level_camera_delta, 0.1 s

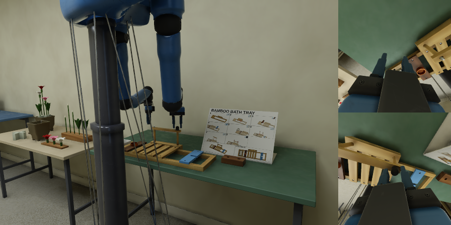R 45 337 1456, 0 100 0, 100 0 -3, 34. L -156 350 1669, 0 100 0, 16 0 -99, 44. Base. Camera 1306, 0 17 99, 100 2 0

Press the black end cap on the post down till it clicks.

R499485499500500500500 L500500500 B500500500
